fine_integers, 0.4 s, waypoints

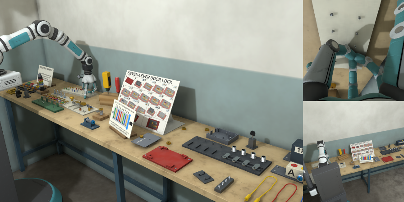R 693 -120 13, 0 0 -100, 64 -77 0, 0, tips 0 -6 131, 105 -34 136, 5 6 132, -6 5 132, -101 -33 139. Base. Camera -876 -1740 750, 77 53 -35, 55 -83 -5
69326,-12046,1304,-29548,-10633,-37,0,0,-568,13125,10480,-3414,13607,532,585,13231,-555,492,13197,-10131,-3318,13886,0,0,0

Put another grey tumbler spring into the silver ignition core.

69346,-12060,1463,-29538,-10631,-17,0,0,611,12047,9980,-3283,14010,-262,-417,12185,315,-454,12168,-10031,-3218,13986,3,-1,0
